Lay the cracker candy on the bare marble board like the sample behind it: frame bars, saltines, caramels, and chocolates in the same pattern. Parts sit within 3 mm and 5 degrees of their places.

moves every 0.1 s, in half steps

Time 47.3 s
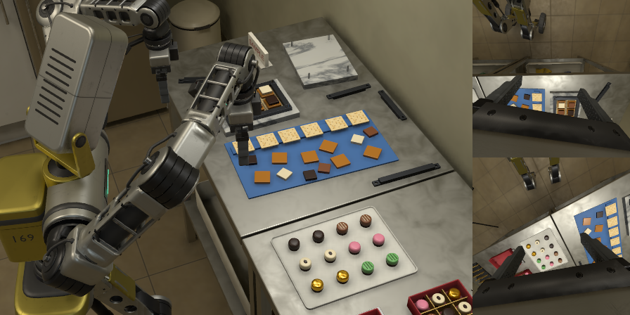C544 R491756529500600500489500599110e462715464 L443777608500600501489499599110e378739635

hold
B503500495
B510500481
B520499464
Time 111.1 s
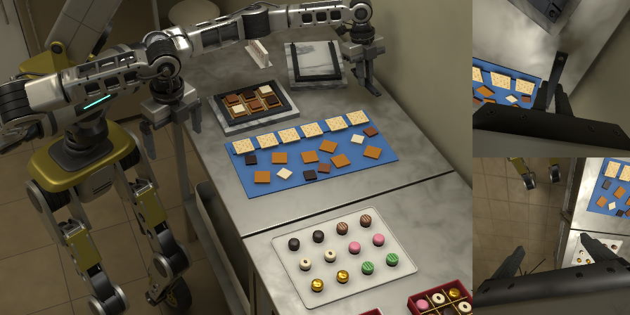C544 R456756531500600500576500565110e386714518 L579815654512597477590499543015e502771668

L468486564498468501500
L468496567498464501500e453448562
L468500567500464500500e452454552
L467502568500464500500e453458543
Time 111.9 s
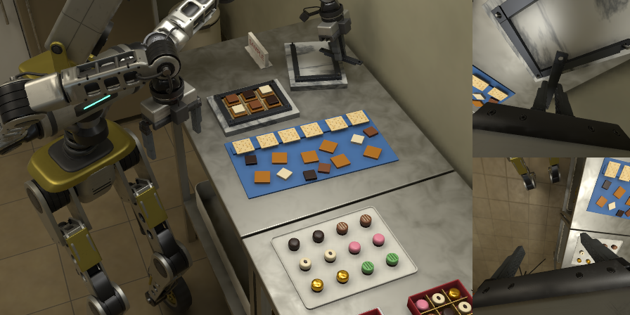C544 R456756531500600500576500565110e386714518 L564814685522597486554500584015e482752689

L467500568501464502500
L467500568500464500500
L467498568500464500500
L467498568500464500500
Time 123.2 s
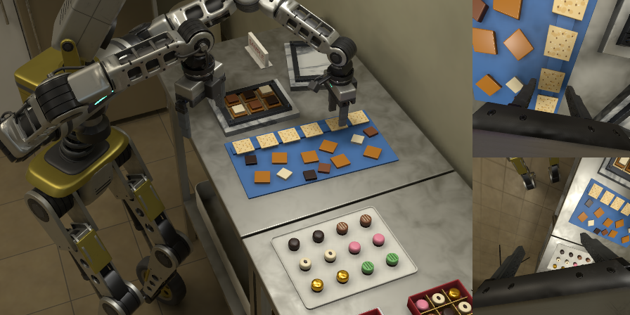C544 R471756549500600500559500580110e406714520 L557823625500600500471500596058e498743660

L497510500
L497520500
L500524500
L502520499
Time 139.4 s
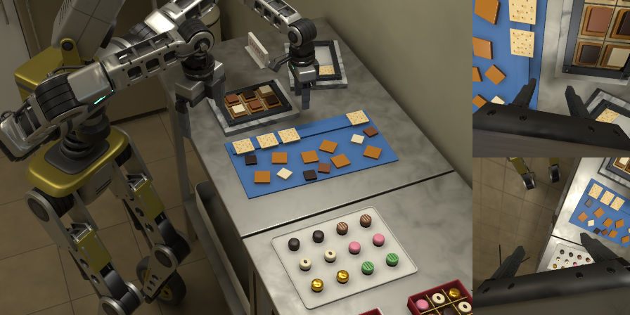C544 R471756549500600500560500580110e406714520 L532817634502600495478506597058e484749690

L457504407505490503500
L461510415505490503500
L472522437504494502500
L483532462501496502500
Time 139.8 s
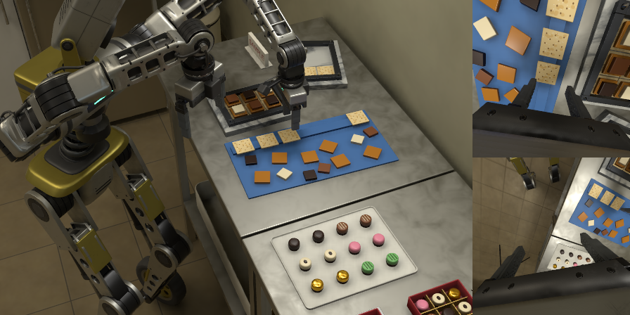C544 R471756549500600500560500580110e406714520 L524819617501600500472500596058e490738675

L493526482
L499510493500500500500
L500502497
hold
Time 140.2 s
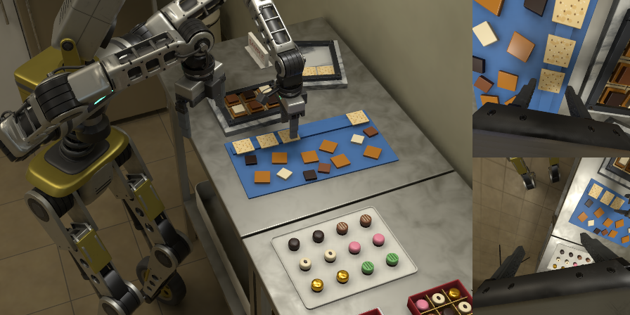C544 R471756549500600500559500580110e406714520 L523823614500600500471500596058e492738672

hold
hold
L500510500
L500518497
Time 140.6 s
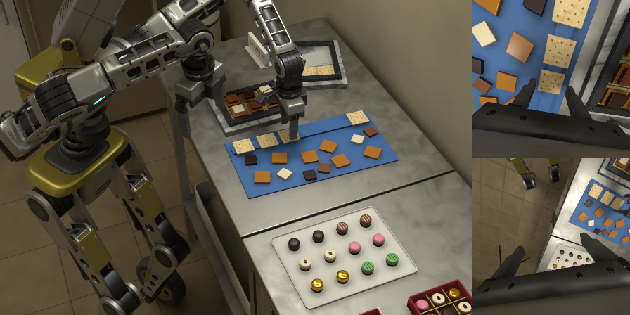C544 R471756549500600500559500580110e406714520 L523824614500600500471500596058e492738672

L500522497
L502522499
L500516500
L500508500
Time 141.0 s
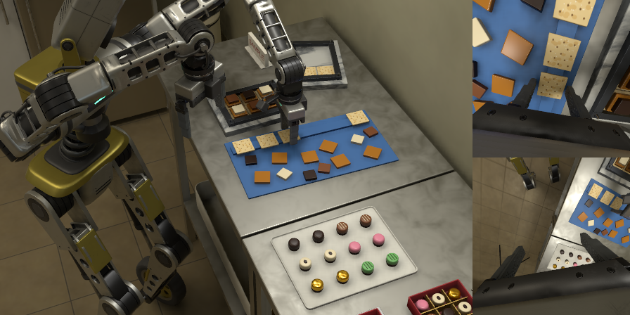C544 R471756549500600500560500580110e406714520 L523828614500600500471500596058e493739670

hold
hold
L500500500500500500496
hold
L500500500500500500496
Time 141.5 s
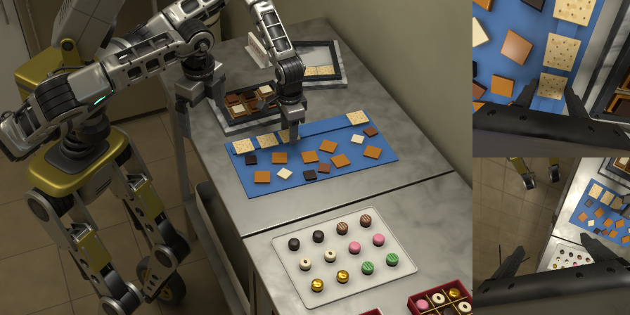C544 R471756549500600500560500580110e406714520 L523828614500600500471500596054e493739670

hold
L500500500500500500496
hold
L500498500
L500488500
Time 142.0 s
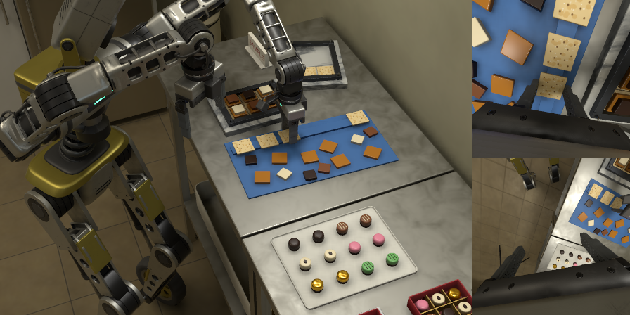C544 R471756549500600500560500580110e406714520 L523828614500600500471500596049e493739670

L500474503
L502456511
L505444527500502500500
L511458559500506500500
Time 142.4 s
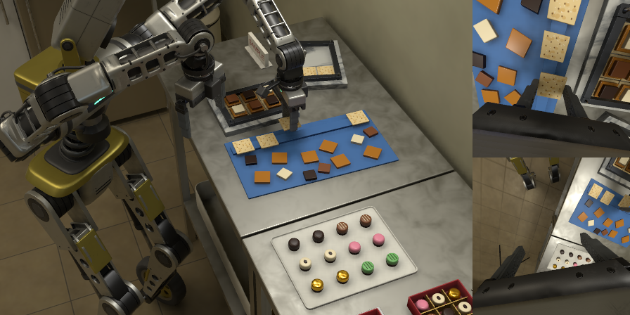C544 R471756549500600500559500580110e406714520 L524818618501600500473501596049e490738676

L517482591501508502500
L520496606501508502500
L520500606500508500500e459588581
L516502592502508499500
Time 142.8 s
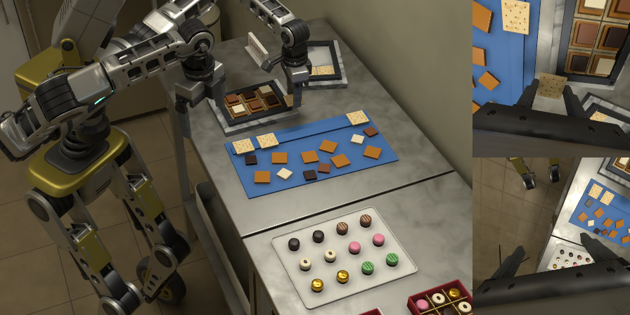C544 R471756549500600500559500580110e406714520 L528816638500600499478501598049e481751693

L514504575503508500500
L515502566503506500500e483636514
L515504579503506500500e478624505
L517504599503506500500e471576509
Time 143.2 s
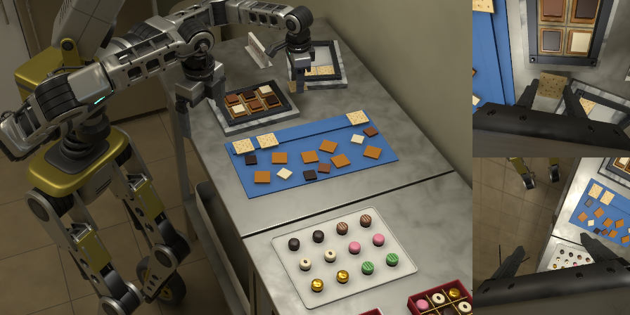C544 R471756549500600500560500580110e406714520 L532817657500600499484501599049e476779699

L519502611503508500500e471534515
L521500614503508500500e473514515
L521502614503508500500e481508511
L520500612502508499500e488504508
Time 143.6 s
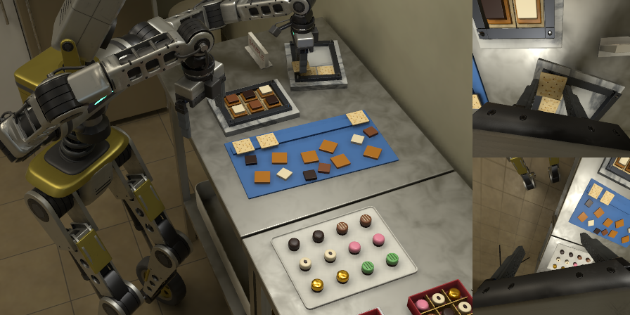C544 R471756549500600500559500580110e406714520 L536817681500600499490501600049e471784701

L522500611502508499500
L522502611503508500500
L519510592503508500500
L513522568503506497500
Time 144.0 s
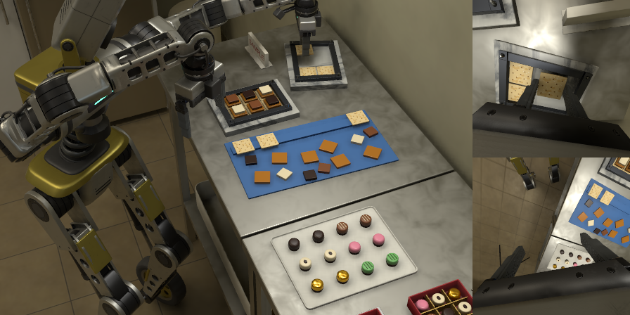C544 R471756549500600500559500580110e406714520 L540819702499600499496501600049e471783702

L507530539
L503532516
L501528504
L501520502500500500500
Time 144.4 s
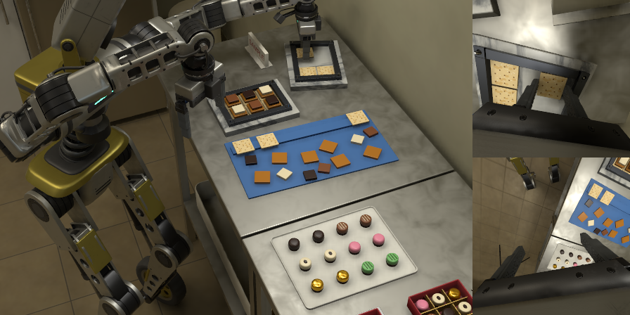C544 R471756549500600500560500580110e406714520 L541825705500600500497500600049e470785702

L500512500
L502506499
L502504499
hold
hold
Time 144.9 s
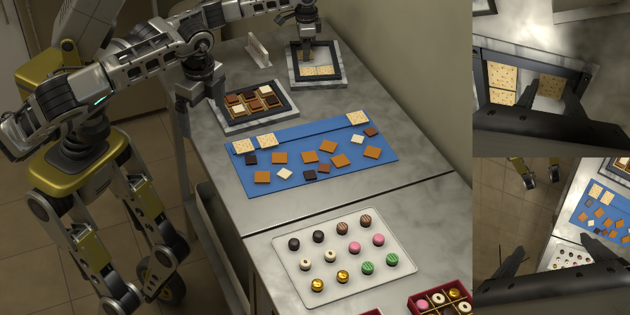C544 R471756549500600500559500580110e406714520 L541826705500600500497500600049e470785702

L500500500500500500510
L500500500500500500509
hold
hold
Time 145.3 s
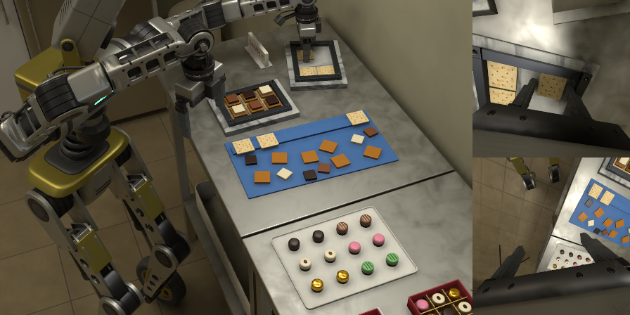C544 R471756549500600500559500580110e406714520 L541826705500600500497500600058e470785702

L500500500504500502500
L500494500517500501500
L500490500527500501500
L500492500527500501500
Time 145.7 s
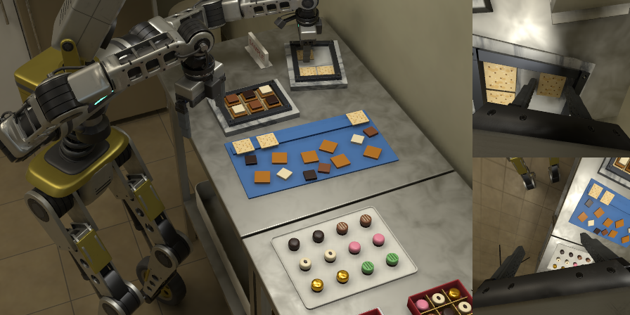C544 R471756549500600500560500580110e406714520 L541825705500599514497486599058e470784702

L500496503521500500500
L499498511
L499500517
L499502517
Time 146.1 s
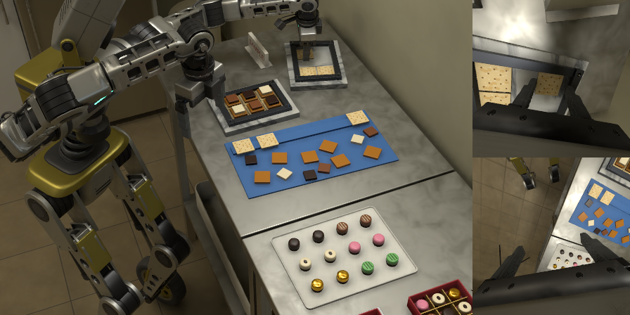C544 R471756549500600500560500580110e406714520 L541824707500598521497479598057e470783702

L499504517
L499504514
L499506511
hold
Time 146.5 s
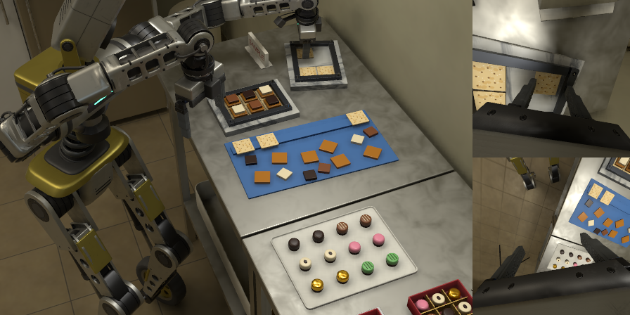C544 R471756549500600500559500580110e406714520 L541824709500598521497479598058e470783702

hold
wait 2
Le502514496
Le502526490
Le505530488
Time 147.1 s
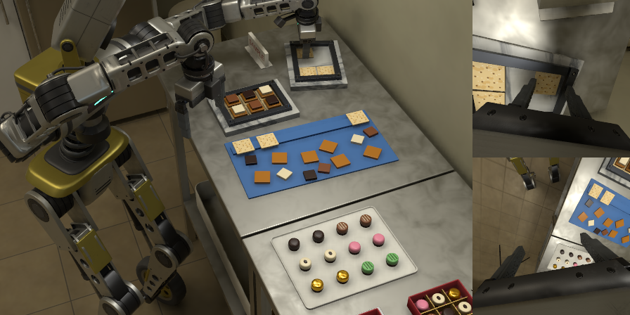C544 R471756549500600500559500580110e406714520 L541824709500598521497479598058e470786701

Le508530485
Le508532482
Le507532481
L500506500e509532479
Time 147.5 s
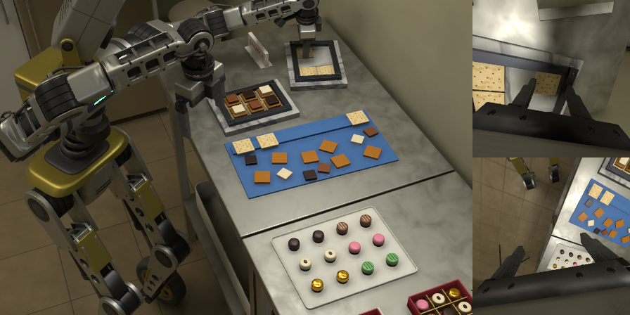C544 R471756549500600500559500580110e406714520 L540824710500598521497479598058e472792698

Le510530478
L500498497
L500488494
L505472485e508478506
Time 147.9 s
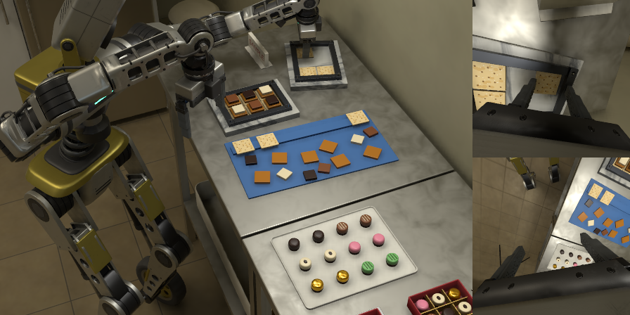C544 R471756549500600500559500580110e406714520 L540823709499598521497479598058e473795695

L511460470497498500500e512458511
L521466450497496500500e515444511
L531484429494494500500e519434507
L531498423492492499500e524442498
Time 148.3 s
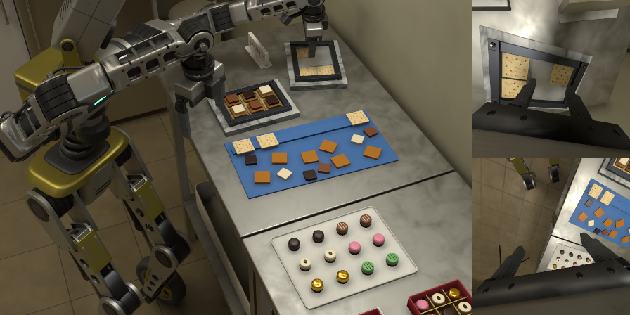C544 R471756549500600500560500580110e406714520 L544817701499598519495480598058e477783697

L525500431493492498500
L524502439494494500500
L526502438494494500500
L531502423493492498500e542524451
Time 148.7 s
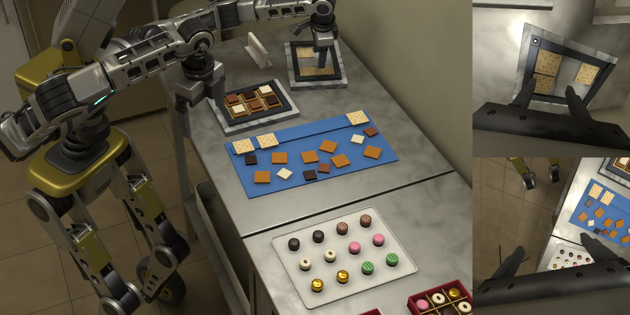C544 R471756549500600500559500580110e406714520 L550817684498599515489485598058e483780692

L536502411492492499500e546520440
L540498405493492498500
L540498405493492498500
L538500406493492498500
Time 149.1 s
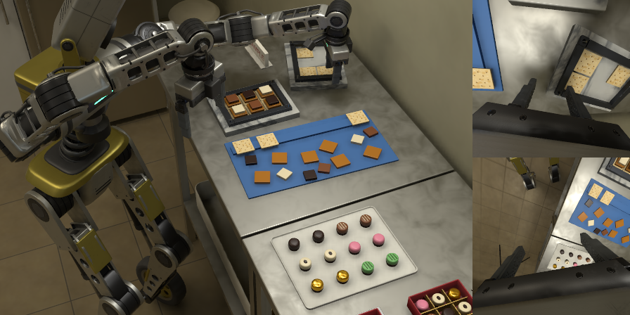C544 R471756549500600500560500580110e406714520 L558817664498600509482491598058e493785677

L538502406493490498500
L538502406492490497500
L537502408492492497500
L536504411493492498500
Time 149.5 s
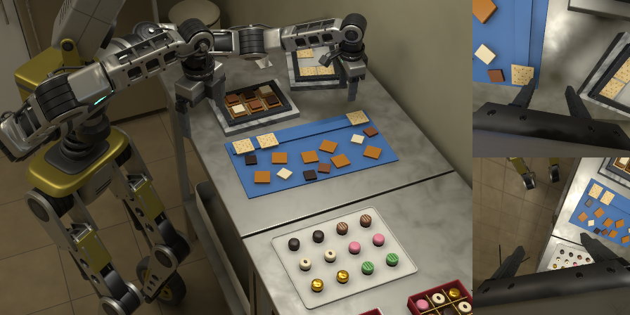C544 R471756549500600500560500580110e406714520 L565817646499600504476496597058e500784659

L533510422495492497500
L522522446496494498500
L512530471
L505522488
